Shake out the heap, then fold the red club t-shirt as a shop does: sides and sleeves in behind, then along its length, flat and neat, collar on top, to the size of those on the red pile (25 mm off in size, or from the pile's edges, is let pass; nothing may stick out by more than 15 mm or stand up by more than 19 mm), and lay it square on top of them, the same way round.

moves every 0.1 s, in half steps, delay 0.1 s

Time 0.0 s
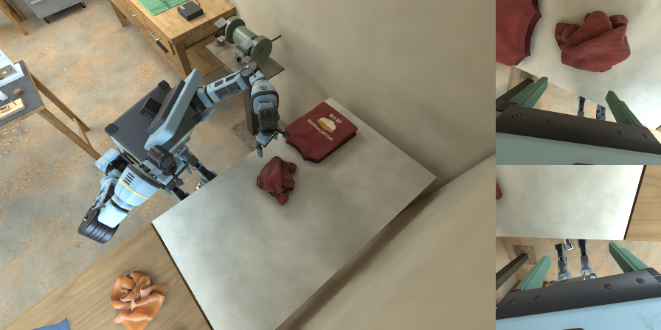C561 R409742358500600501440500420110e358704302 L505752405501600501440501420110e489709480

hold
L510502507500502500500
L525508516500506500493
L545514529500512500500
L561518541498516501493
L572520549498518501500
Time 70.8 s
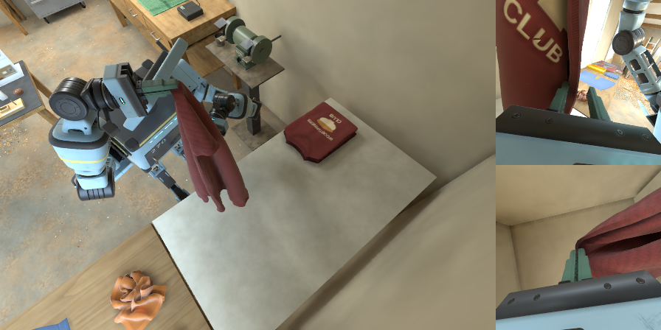C561 R456600351598507519493600498003e373666324 L442694370464507407407500536035e485750465

hold
hold
hold
hold
hold
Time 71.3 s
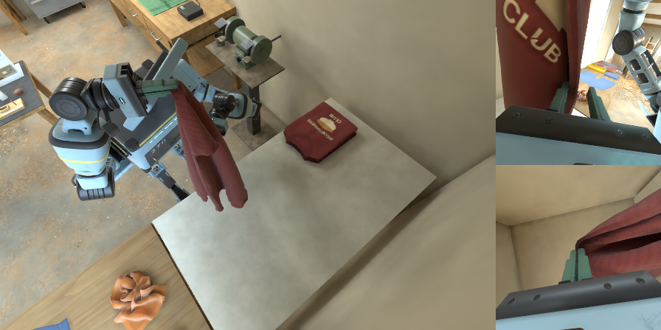C561 R456600351598507519493600498003e373666324 L442694370464507407407500536035e485750465

hold
hold
hold
hold
hold
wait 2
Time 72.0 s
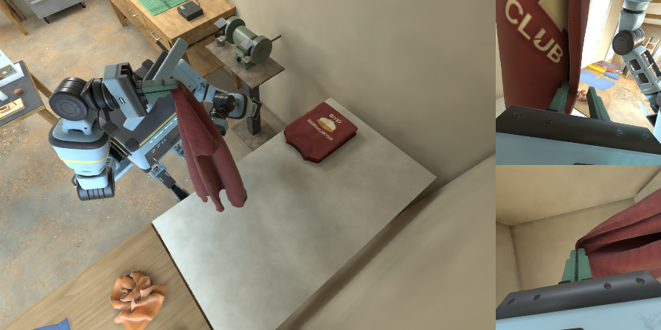C561 R456600351598507519493600498003e373666324 L442694370464507407407500536035e485750465

hold
hold
hold
hold
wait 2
L498500497500498500500
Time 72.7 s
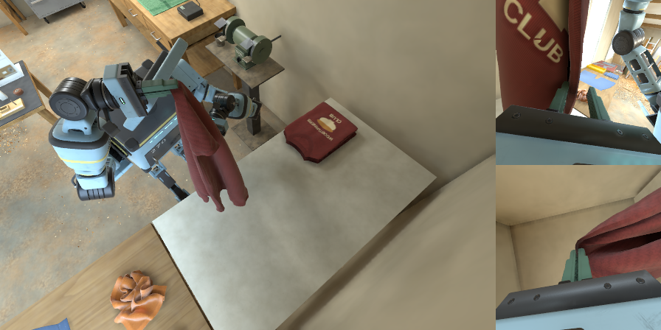C561 R456600351598507519493600498003e373666324 L442694370464507407407500536035e485750465

L497502492502496499500
L494502489502494499500
L494502485500492500500
L494502485500490500500
L492502486500490500500
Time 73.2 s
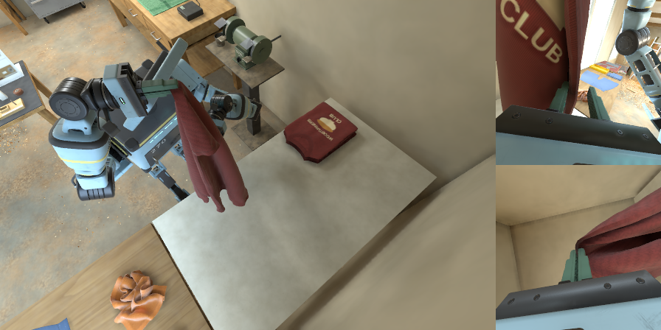C561 R456600351598507519493600498003e373666324 L441695367470507405405500530035e484749461

L494500489500494500500
L497500492500496500500
L498500497
hold
L500500500
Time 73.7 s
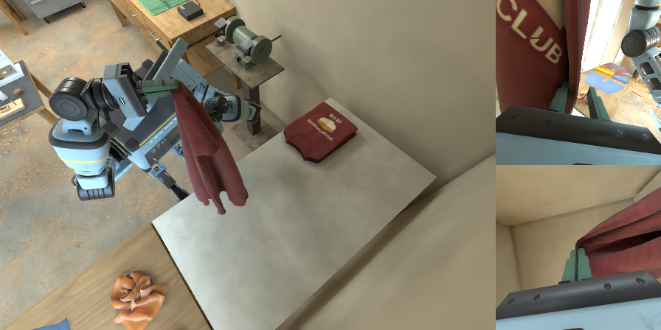C561 R456600351598507519493600498003e373666324 L439695365474507404404500526035e484749459

hold
hold
hold
hold
hold
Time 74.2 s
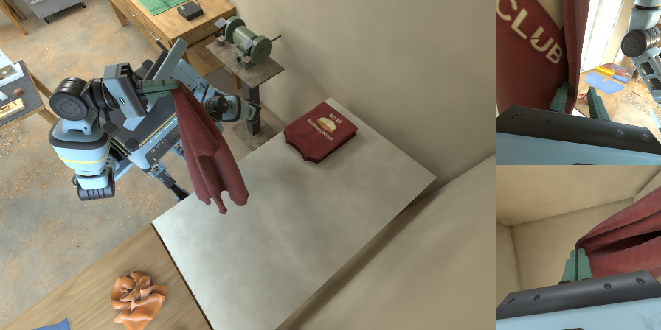C561 R456600351598507519493600498003e373666324 L440695365474507404404500526035e484749459

hold
hold
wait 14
L500500493500500500497
L500502487500500500485
L503502488
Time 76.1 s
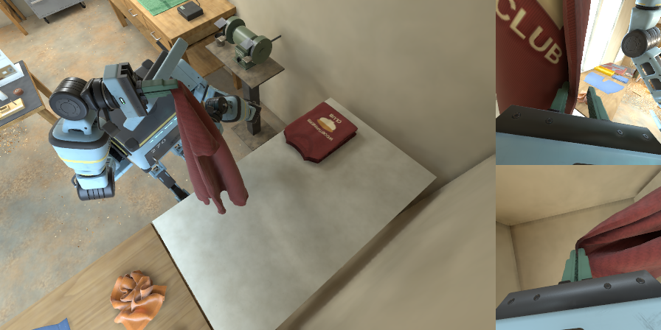C561 R456600351598507519493600498003e373666324 L440695364474507404404500526020e484749458

L507500492
hold
hold
hold
L500500500500500500480
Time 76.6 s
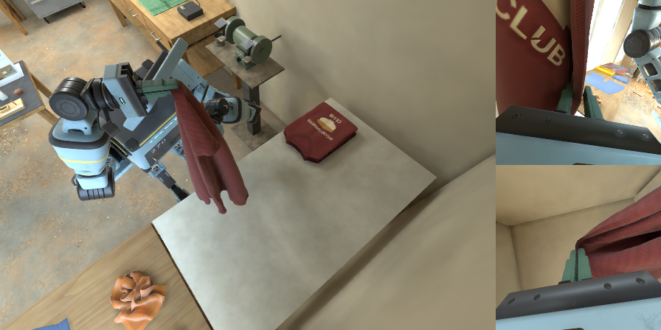C561 R456600351598507519493600498003e373666324 L440695363474507404404500526018e484749458

hold
hold
hold
hold
hold
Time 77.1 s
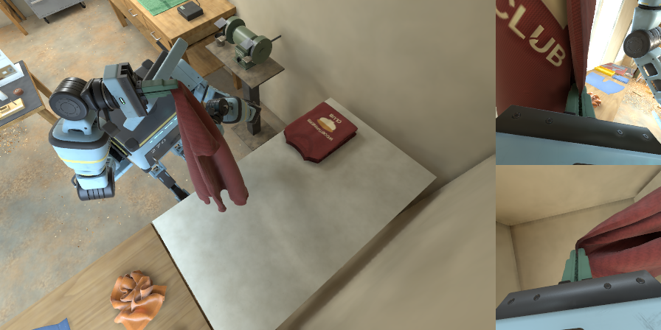C561 R456600351598507519493600498003e373666324 L441695363474507404404500526003e484749458

hold
hold
hold
hold
hold
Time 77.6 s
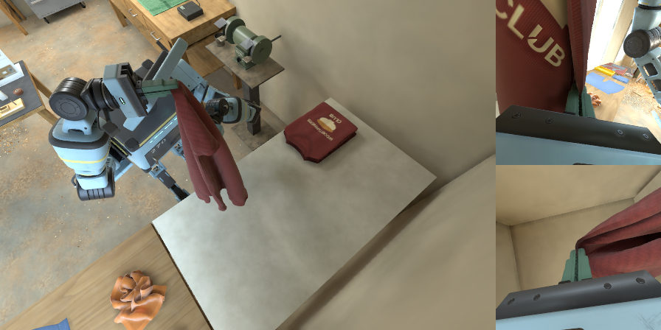C561 R456600351598507519493600498003e373666324 L441695363474507404404500526003e484749458

hold
hold
hold
hold
hold
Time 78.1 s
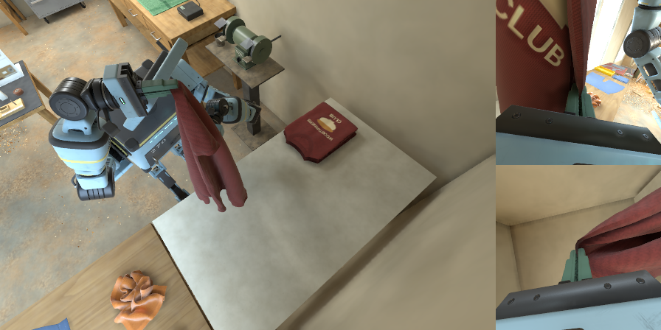C561 R456600351598507519493600498003e373666324 L441695363474507404404500526003e484749458

hold
hold
hold
hold
hold
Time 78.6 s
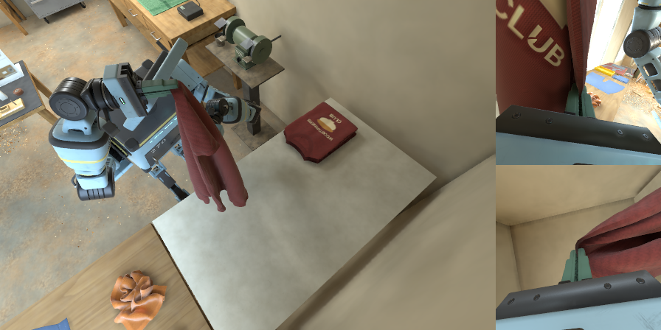C561 R456600351598507519493600498003e373666324 L441695363474507404404500526003e484749458

hold
hold
hold
hold
hold
hold
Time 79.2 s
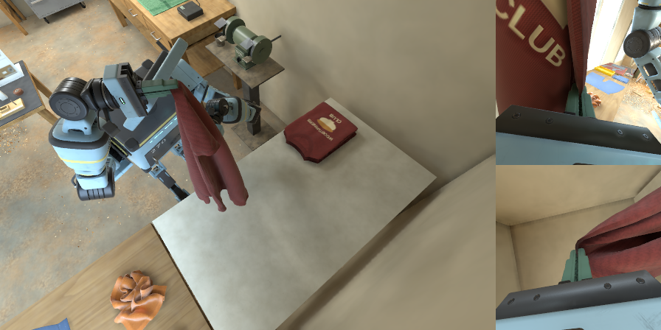C561 R456600351598507519493600498003e373666324 L441695363474507404404500526003e484749458

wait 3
R496504495500504500500 L511498512500494493500
R493508490498508501500 L521496524499490486500
R488512484500514503500 L535492539500486477500
R486516481501518504500 L545486546500482473500
R485518476499520506500 L548482547500480470500
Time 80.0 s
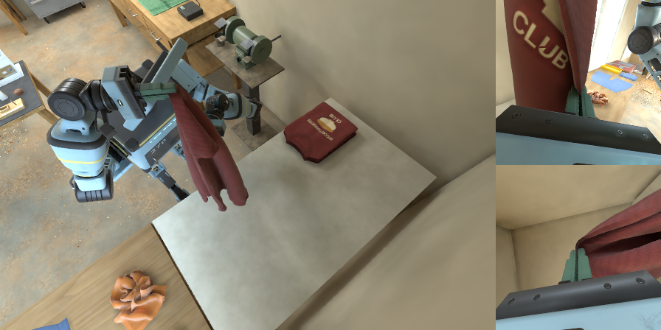C561 R453603348599509510491600499003e371666321 L448693370485510402403515516003e487744466

R485518476499520506500 L545480543499482468500
R484518475501520504500 L544474542499482468500
R482516476501520504500 L542474539500480470500
R482516476499518506500 L539472535503480470500
R481518474501516504500 L538468534507480470500
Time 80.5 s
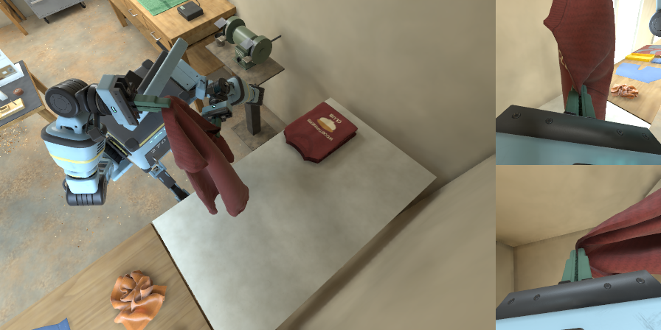C561 R449607342599513493487599501003e366666318 L459688380504511401408540501003e490734478

R481518474501514504500 L537464532510482470500
R480518473501514504500 L537458529511482472500
R478516474501512504500 L538452527511480472500
R478516474500512503500 L536448528513480470500
R478518474501514504500 L534446525513480470500
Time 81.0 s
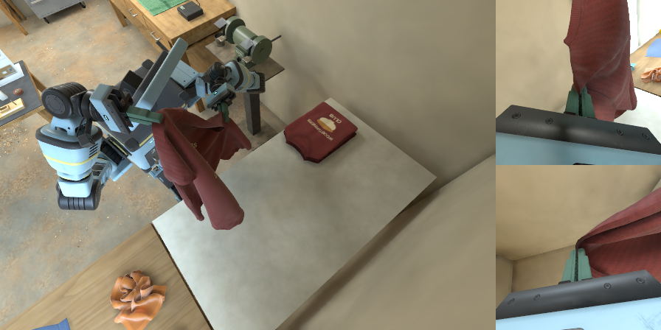C561 R443612335597517480483599504003e361668315 L469676388525516405424564491003e492718483

R479518476501514504500 L532442523511480472500
R482518479501512504500e493508490 L530440520511482472500
R482518479501512504500 L528440517514482472500
R484518482501514504500 L525440514518484474500
R484518485502514506500 L521438512522486476500
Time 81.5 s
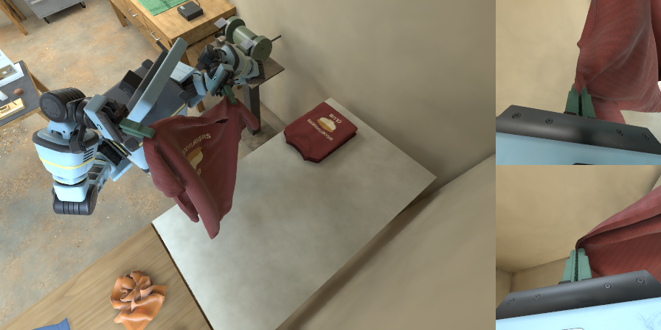C561 R438617329593521469480598507003e358669312 L478660394546518413446583489003e491701481

R485518486502514506500 L521434512524486479500
R484518485504514505500 L520432510526486481500
R486520485504514505500 L519430508527488480500
R486520488502514506500 L518428507526488478500
R487520490502514506500 L518426507524488479500
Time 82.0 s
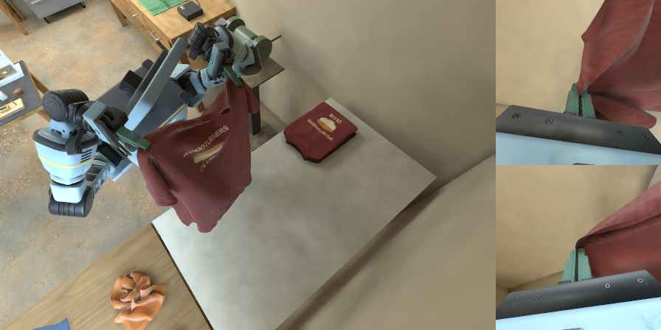C561 R434622324586527456476596512003e356669312 L484640396562528427466594508003e484681475

R488518491502514506500 L515426506524488479500
R491516494504510505500 L510438503520490483500
R495512496502506503500 L507456500513492488500
R498506497501504502500 L506478501
hold
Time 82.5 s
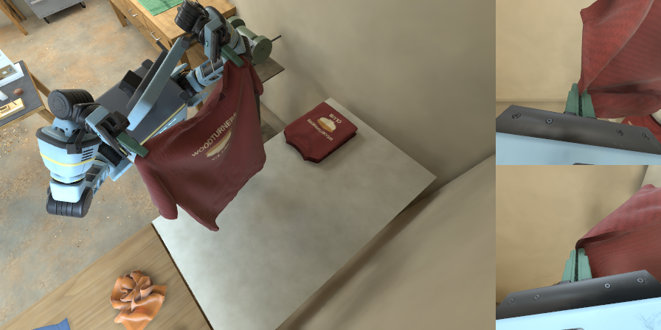C561 R431626323581530450474595516003e355669312 L486626397571531437477595520003e477669471

L501498502
hold
L499500498502500499500
hold
L500500500
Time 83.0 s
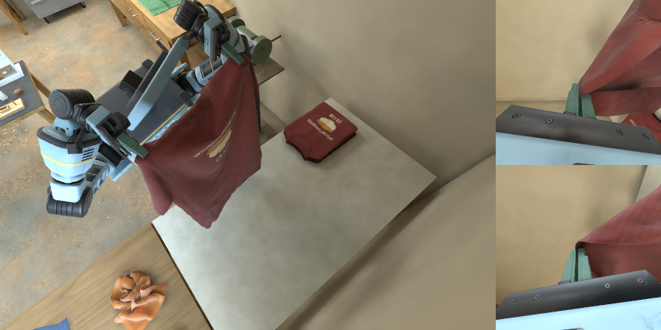C561 R431626323581530450474595516003e355668312 L487626397571531437477595521003e477669471

hold
hold
hold
hold
hold
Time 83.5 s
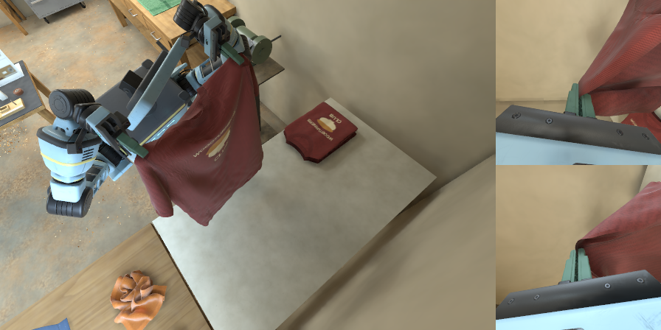C561 R431626323581530450474595516003e355668312 L487626397571531437477595521003e477669471

hold
hold
hold
hold
hold
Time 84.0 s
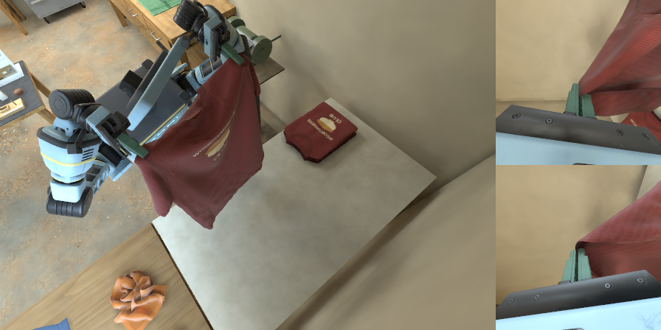C561 R431626323581530450474595516003e355668312 L487626397571531437477595521003e477669471

hold
hold
hold
hold
hold
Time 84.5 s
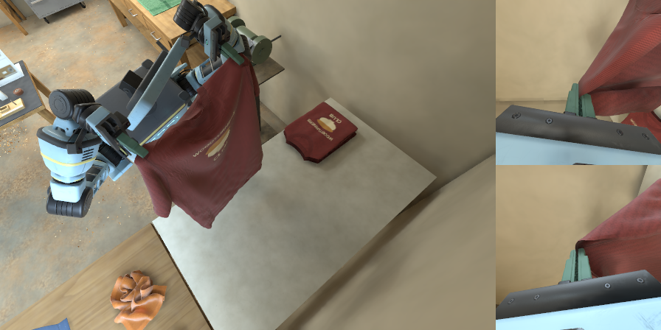C561 R431626323581530450474595516003e355668312 L487626397571531437477595521003e477669471

hold
hold
hold
hold
hold
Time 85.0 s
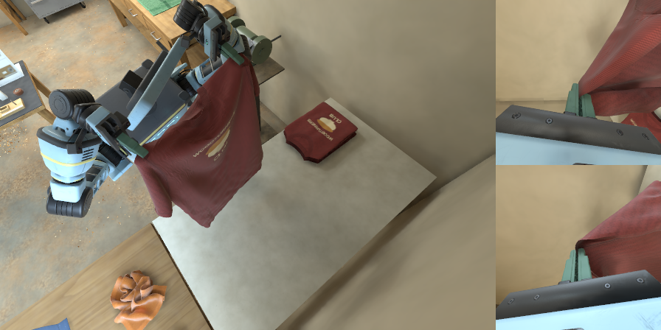C561 R431626323581530450474595516003e355668312 L487626397571531437477595521003e477669471

hold
hold
hold
hold
hold
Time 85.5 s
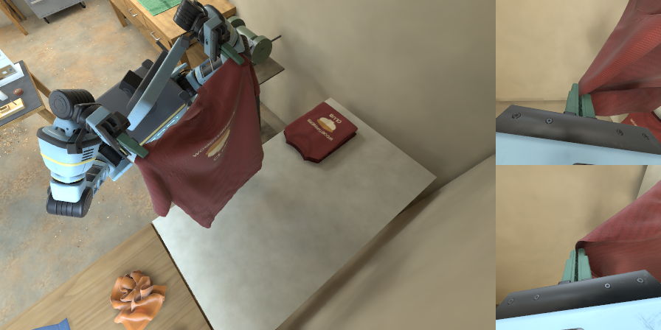C561 R431626323581530450474595516003e355668312 L487626397571531437477595521003e477669471

R519456486 L519456486
R535418473 L535418473
R527438482 L526438481
R506488495 L506486495499500498500
R489548508 L489546508
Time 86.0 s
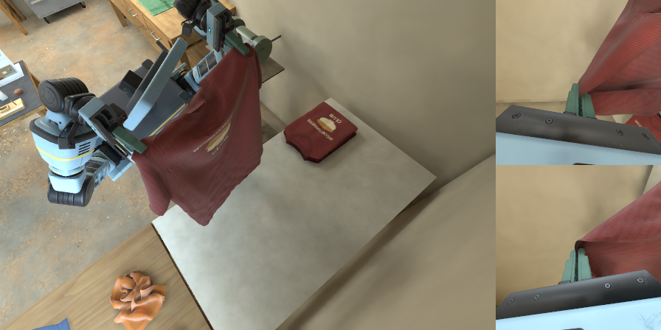C561 R437615319581531450474595517003e359662318 L492615393571531437477595521003e472663466

R479594516 L478594517e547556542
R476616518 L476616518
R481584514 L484586515
R490534507
R505470496 L505470496
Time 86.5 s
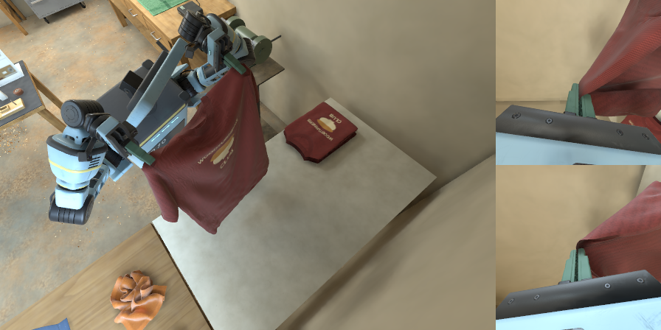C561 R432636323581530449475595516003e354674307 L487636397571530436478595520003e481675474

R519416486 L518416487
R526386481 L523388480
R521404484 L520404483
R510450493 L511450492
R498508501 L498510501
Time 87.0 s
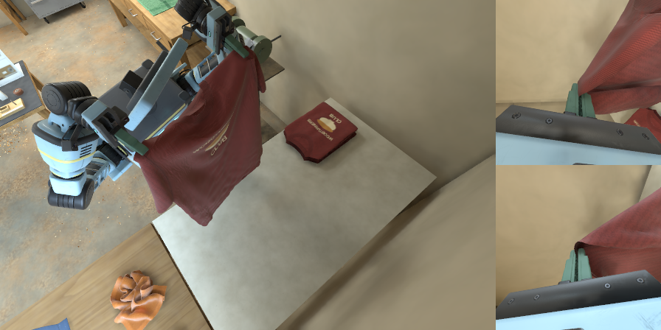C561 R436615319581531450474595517003e359662319 L491615393571531437477595521003e471662466

R486570511 L487568512
R478610517 L479606518e551564544
R476608518 L476608518e543558543
R484564512 L484566512
R494516505 L494516505
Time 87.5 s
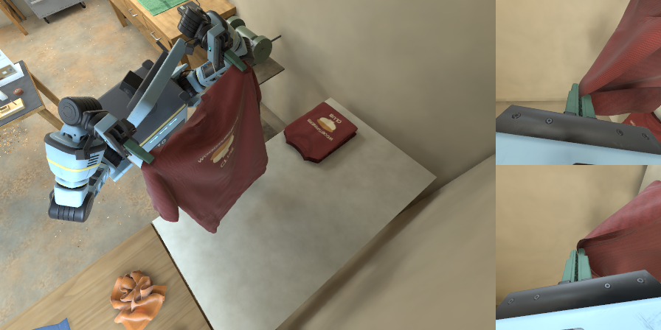C561 R432635323581530449475596516003e354674307 L487635397571530436478595520003e481674474

R498482501 L498482501
R500462500 L500462500
R500454500 L498454501
R499458498 L498458501
R498474501 L500474500
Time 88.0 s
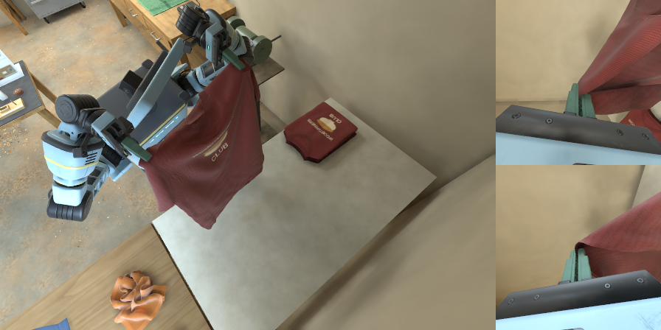C561 R432628323581531450474595516003e355669311 L487628397571531437477595521003e477669471

R500492500
hold
hold
hold
hold
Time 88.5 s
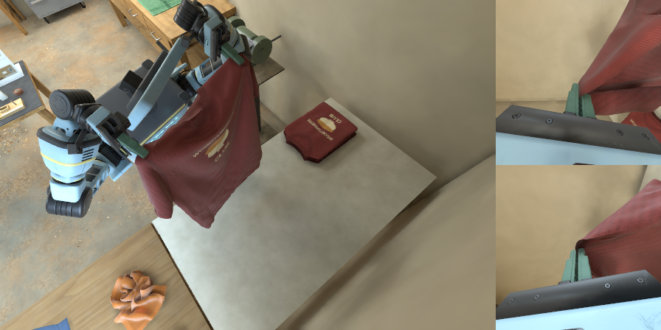C561 R432626323581530450474595516003e355668312 L487626397571531437477595521003e477669471

hold
hold
hold
hold
hold
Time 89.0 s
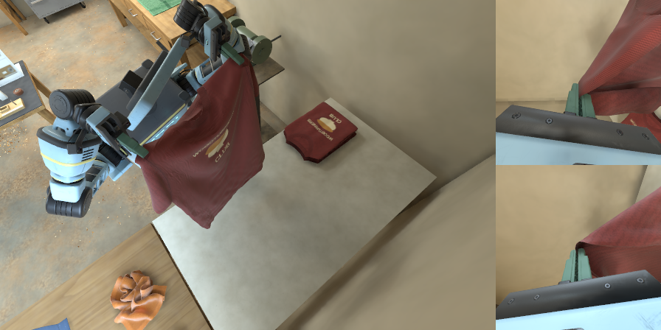C561 R432626323581530450474595516003e355668312 L487626397571531437477595521003e477669471

hold
hold
hold
hold
hold
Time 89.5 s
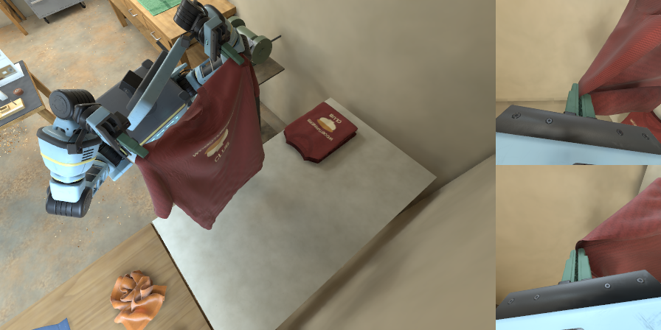C561 R432626323581530450474595516003e355668312 L487626397571531437477595521003e477669471

hold
hold
hold
hold
hold
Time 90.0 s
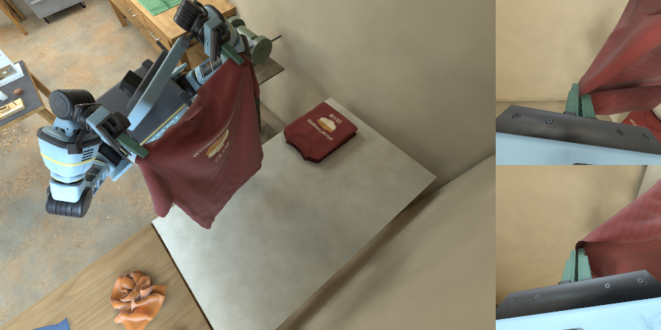C561 R432626323581530450474595516003e355668312 L487626397571531437477595521003e477669471

hold
hold
hold
hold
hold
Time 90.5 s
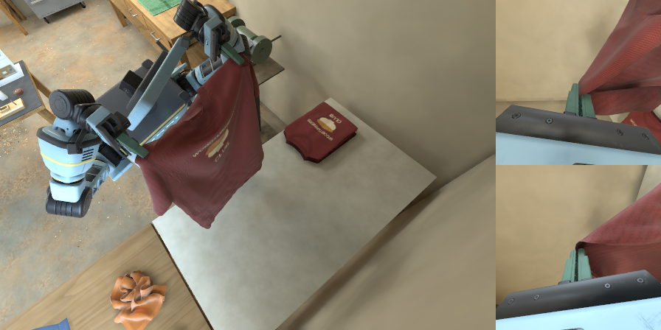C561 R432626323581530450474595516003e355668312 L487626397571531437477595521003e477669471

hold
hold
hold
hold
hold
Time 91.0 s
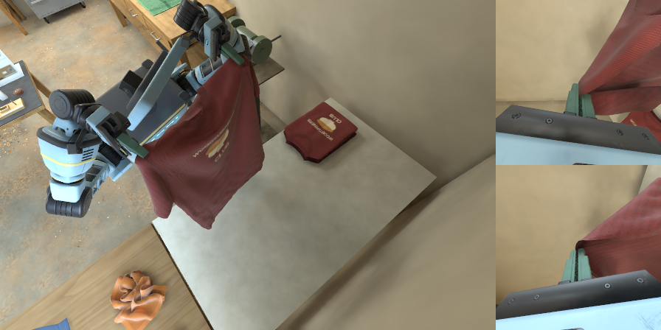C561 R432626323581530450474595516003e355668312 L487626397571531437477595521003e477669471

hold
hold
hold
hold
hold
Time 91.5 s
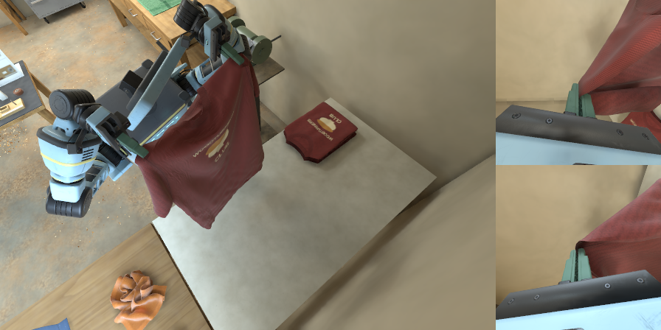C561 R432626323581530450474595516003e355668312 L487626397571531437477595521003e477669471

hold
hold
hold
hold
R499500486498500501500 L492500489498502504500
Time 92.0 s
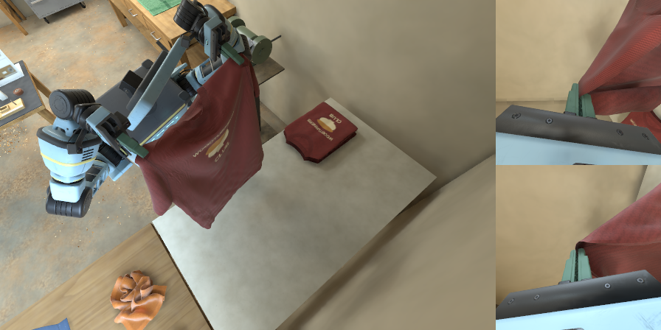C561 R432626323581530450474595516003e355668312 L487626397571531437477595521003e477669471

R499500466498502504500 L481502474496504511500
R498502444498504504500 L470504457493504518500
R498502431495504504500 L462504446492506523500
R499504426495502504500 L458502441492508523500
R499504426496502505500 L457502443491508524500
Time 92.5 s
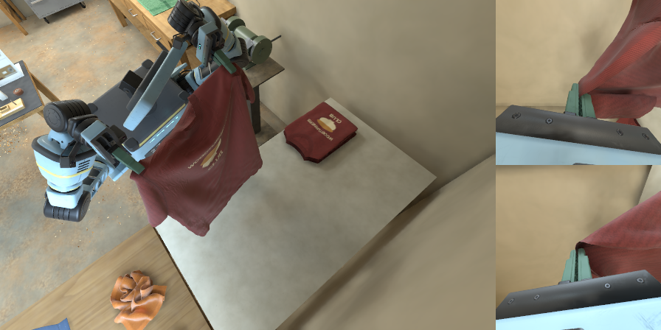C561 R431627308579532447471595514003e352672308 L478627385562538431462591517003e474666461

R499502426495504506500 L458504444491506524500
R497500427494504505500 L461504445491506524500
R497502427495504504500 L459502443491508524500
R497502427496504505500 L458502444491508524500
R499502426496504505500 L458502444491506524500
